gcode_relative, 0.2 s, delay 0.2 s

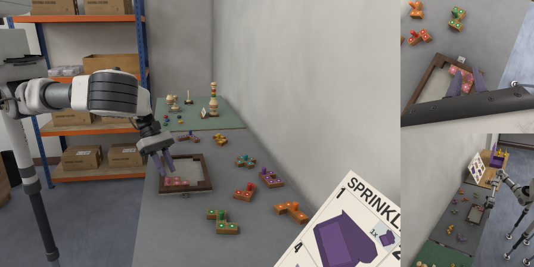R 612 -14 76, 33 -52 -79, -84 -54 0, 26. Base. Camera 593 -802 507, 15 92 -36, 99 -16 -1

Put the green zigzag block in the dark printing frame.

G91 G1 X22.3 Y-33.9 Z9.3 A-0.5 B-0.3 C1.1 S37.5
